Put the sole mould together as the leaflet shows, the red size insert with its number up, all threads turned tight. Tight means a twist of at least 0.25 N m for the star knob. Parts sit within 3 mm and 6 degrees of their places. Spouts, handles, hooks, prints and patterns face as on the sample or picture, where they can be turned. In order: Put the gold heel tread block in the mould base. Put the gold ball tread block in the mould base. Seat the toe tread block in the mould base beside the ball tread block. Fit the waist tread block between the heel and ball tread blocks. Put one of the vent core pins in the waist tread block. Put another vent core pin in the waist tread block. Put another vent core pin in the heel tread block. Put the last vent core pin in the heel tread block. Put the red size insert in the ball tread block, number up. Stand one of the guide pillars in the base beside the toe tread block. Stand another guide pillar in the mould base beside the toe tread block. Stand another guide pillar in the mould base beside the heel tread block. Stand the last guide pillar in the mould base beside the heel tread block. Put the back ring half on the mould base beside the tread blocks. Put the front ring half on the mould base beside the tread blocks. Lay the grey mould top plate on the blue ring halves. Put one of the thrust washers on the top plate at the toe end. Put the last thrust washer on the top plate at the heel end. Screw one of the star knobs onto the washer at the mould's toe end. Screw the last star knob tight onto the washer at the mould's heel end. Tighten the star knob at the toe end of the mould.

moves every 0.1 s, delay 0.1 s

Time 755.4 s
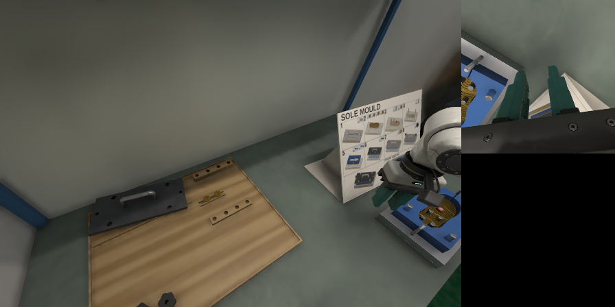C542 R600608316500600500403500523028e650536247 E465542

R436500506500477500500e483506554
R436500506500477501500e478505556
R437501506500478501500e473503557
R437500506500478501500e467504557
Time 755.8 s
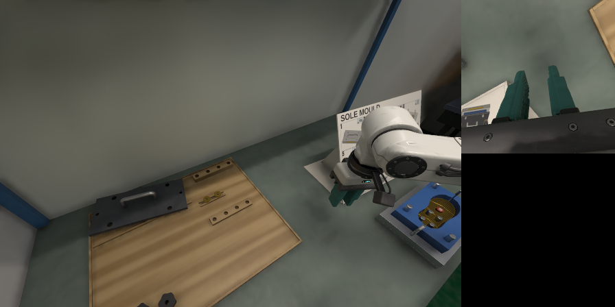C542 R573608319500600500401500489028e643539270 E465542

R437500506500478500500
R437501505500478500500
R436501505500478501500
R436500506500479501500
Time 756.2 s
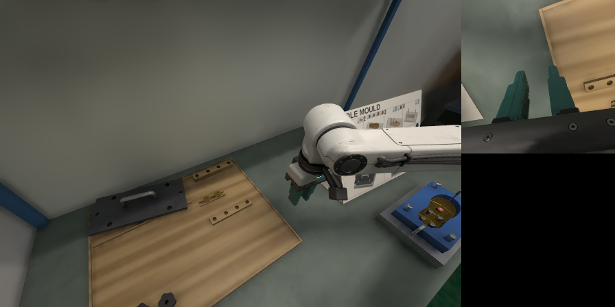C542 R546609321500600500410500457028e627541295 E465542

R437500506500479500500e446500542
R437500506500478500500e443500537
R437500506500477501500e442500531
R437501505500477501500e440500526
